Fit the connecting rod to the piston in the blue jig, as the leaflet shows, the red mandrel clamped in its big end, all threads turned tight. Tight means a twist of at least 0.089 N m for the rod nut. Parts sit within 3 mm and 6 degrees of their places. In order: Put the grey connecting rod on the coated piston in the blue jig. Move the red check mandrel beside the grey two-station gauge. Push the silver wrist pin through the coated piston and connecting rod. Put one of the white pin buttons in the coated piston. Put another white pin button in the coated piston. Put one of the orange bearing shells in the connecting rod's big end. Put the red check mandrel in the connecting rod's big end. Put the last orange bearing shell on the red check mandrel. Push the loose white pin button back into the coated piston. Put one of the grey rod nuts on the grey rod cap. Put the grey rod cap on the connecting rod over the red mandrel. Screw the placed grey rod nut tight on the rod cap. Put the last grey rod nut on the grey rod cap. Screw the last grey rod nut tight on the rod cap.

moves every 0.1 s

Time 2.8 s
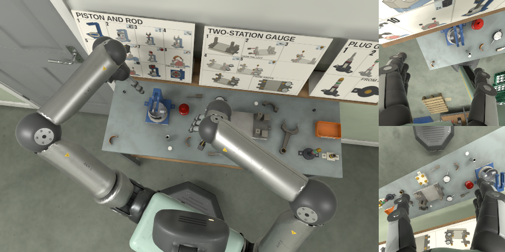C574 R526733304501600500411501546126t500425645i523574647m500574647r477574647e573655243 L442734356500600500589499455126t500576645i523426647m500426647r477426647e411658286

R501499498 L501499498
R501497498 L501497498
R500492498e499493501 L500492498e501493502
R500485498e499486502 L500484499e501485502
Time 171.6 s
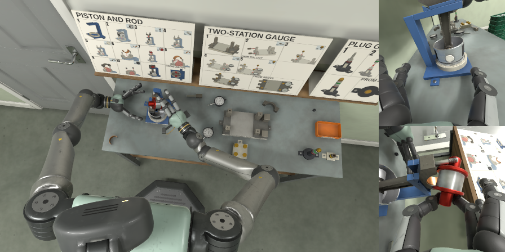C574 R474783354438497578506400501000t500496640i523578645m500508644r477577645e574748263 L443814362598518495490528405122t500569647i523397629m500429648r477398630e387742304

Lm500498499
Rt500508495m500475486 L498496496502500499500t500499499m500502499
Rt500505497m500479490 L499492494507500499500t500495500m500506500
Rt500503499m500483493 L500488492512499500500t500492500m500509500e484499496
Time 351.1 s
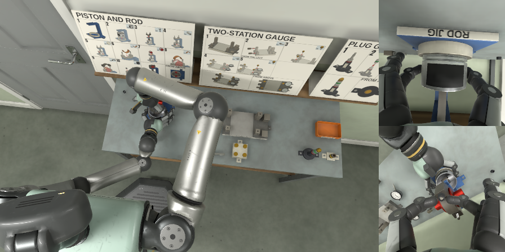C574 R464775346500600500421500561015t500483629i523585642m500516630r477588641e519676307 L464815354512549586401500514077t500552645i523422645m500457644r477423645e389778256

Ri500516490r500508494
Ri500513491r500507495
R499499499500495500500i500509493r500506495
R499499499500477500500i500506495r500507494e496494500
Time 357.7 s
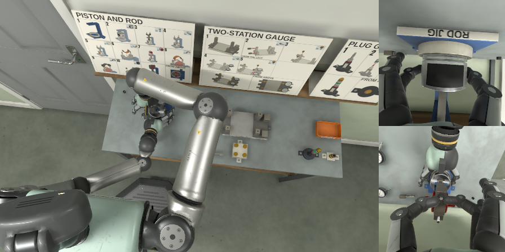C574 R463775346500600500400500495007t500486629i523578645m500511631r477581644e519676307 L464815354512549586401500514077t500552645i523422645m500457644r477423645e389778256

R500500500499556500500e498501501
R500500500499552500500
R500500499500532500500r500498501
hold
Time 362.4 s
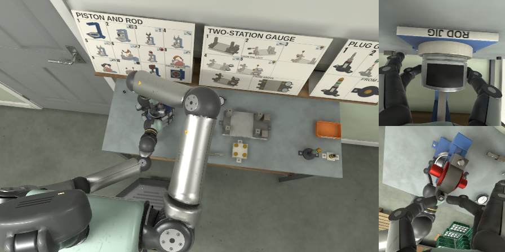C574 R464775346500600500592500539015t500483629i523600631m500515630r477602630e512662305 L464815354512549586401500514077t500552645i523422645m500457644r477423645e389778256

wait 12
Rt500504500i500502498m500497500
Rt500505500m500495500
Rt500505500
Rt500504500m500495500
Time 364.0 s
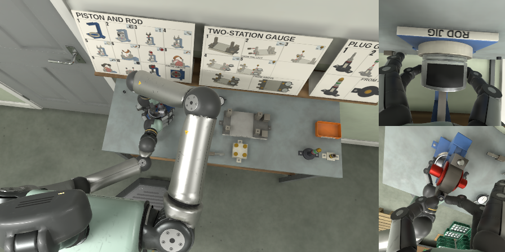C574 R464775346500600500592500538008t500486629i523599632m500512631r477602630e512662305 L464815354512549586401500514077t500552645i523422645m500457644r477423645e389778256

Rt500499500i500503497m500495500
R500500499501504500500t500501499m500497499
R500500499500523500500t500502497i500501499m500495496r500498502
R500500498500544501500i500499500m500496497r500496503
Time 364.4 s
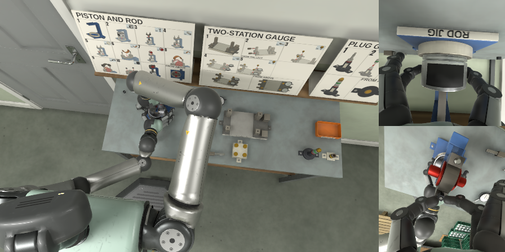C574 R464775346501600500597499525007t500485629i523599633m500510631r477602630e513664305 L464815354512549586401500514077t500552645i523422645m500457644r477423645e389778256

R499500498500554501500t500505497i500498501m500494497r500495504
R499500498500555500500i500498501r500495504
R499500498499555500500t500506498i500499501m500493497r500494505e504513503
R499500498499556500500t500506497i500499500m500492496r500494505
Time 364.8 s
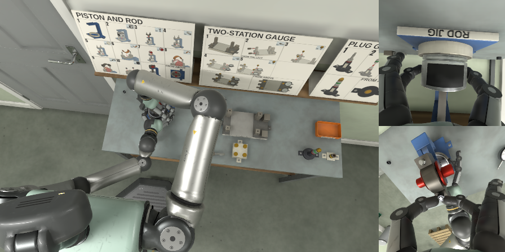C574 R464775345500600500589500454007t500485629i523593637m500510630r477597634e517670306 L464815354512549586401500514077t500552645i523422645m500457644r477423645e389777256

R499500498500555500500t500507496m500491495r500494504
R499500498500555500500i500499501r500497502
R500500499499554501500t500508496i500493504m500490494r500498501
R499500499499555501500i500493504r500496503e501506501
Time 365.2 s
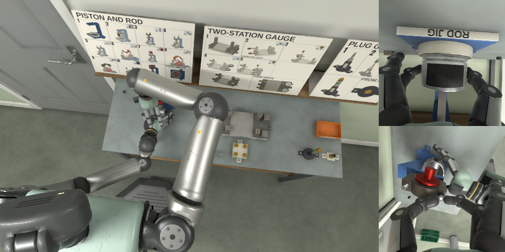C574 R464775345500600500515500401007t500486629i523591638m500510631r477591639e520676306 L464815354512549586401500514077t500552645i523422645m500457644r477423645e389777256

R499500499500555500500e497501501
R499500499500556500500t500507496i500494503r500495503e498502501
R500500499499556500500i500494503m500489494r500500499e497501501
R500500499499555500500e498501501
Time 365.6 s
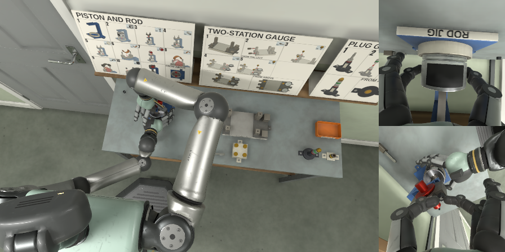C574 R463775345500600501445500416007t500486629i523584642m500511631r477586642e519676307 L464815354512549586401500514077t500552645i523422645m500457644r477423645e389778256

R499500499500555500500i500495502r500499501e497500501
R500500499500556501500r500494503
R500500499500555501500e500501500
R500500499499555501500r500499500e497501501
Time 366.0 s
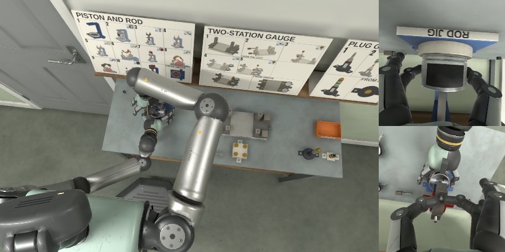C574 R463775346500600501400500495007t500486629i523578645m500511631r477582644e520677307 L464815354512549586401500514077t500552645i523422645m500457644r477423645e389778256

R500500499499556500500r500498501e496499501
R500500499500551500500r500497501e500500500
R500500498500532500500
hold
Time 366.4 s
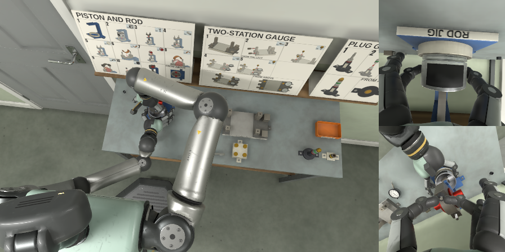C574 R463775346500600500420500560007t500486629i523577645m500511631r477579645e519677307 L464815354512549586401500514077t500552645i523422645m500457644r477423645e389778256

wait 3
Rt500504498m500494497
Rt500501500m500499500
Rt500499500m500501500
hold
Rt500498500m500501500
R499500499t500498500m500502500
Rt500497500m500503500
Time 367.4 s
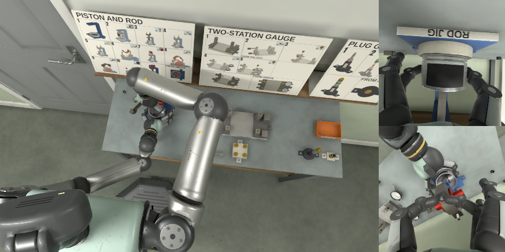C574 R464775346500600500421500561009t500485629i523577645m500512631r477578645e519677307 L464815354512549586401500514077t500552645i523422645m500457644r477423645e389778256

Rt500498500m500504500
Ri500507497r500507497
Ri500513493m500501500r500514493
Ri500514492r500514492
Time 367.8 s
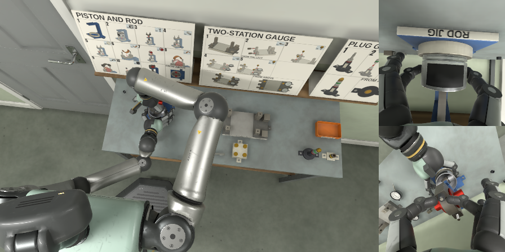C574 R463776346500600500421500561015t500483629i523583643m500516631r477584642e519677307 L464815354512549586401500514077t500552645i523422645m500457644r477423645e389778256

Ri500513492r500516489
R499499499500491500500i500511492r500512491
R499499499501471500500i500509493r500509493
R499499498501455500500i500508494r500504496e495488499
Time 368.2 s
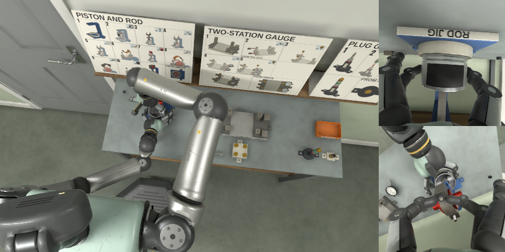C574 R463776346500600500410500544015t500483629i523597633m500515631r477600631e519676307 L464815354512549586401500514077t500552645i523422645m500457644r477423645e389778256

R499499498500450500500i500505496r500502498
R499499498500449499500i500503498r500502498
R499499498501450499500r500504496
R500499498501451500500r500504496e494487498
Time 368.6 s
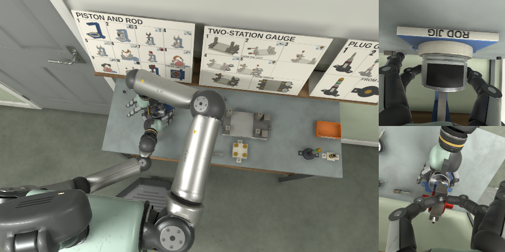C574 R463776345500600500402500479015t500483629i523603629m500515631r477600632e517671306 L464815354512549586401500514077t500552645i523422645m500457644r477423645e389778256

R500499498501450500500
R500499498500450500500
R500499498500450500500
R500499499501450500500
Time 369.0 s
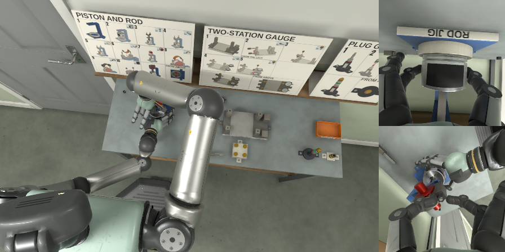C574 R464776345500600500452500412015t500483629i523603629m500515631r477600632e514665305 L464815354512549586401500514077t500552645i523422645m500457644r477423645e389778256

R500499499501450499500e494494499
R500499499501450499500
R500499499500450500500e499499500
R500499499500450500500e501503501
